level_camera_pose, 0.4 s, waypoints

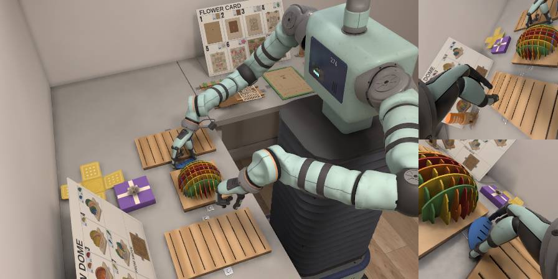R -123 954 965, 7 96 -27, -80 -10 -59, 52, tips 12 -6 104, 12 79 105, 5 37 57. L 24 802 645, 0 100 0, 99 0 -16, 8, tips 13 -24 104, 13 -53 105, 5 -37 63. Base. Camera 972, -2 66 75, 100 4 0
R469739491507596473420490441052t500500500i500500500m500500500 L506700411500600500599500484008t500500500i500500500m500500500 B500500500

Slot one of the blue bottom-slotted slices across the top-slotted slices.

R469736491507596473420490441042t500507502i500494501m500500498 L506700411501600500599499484008m500500499
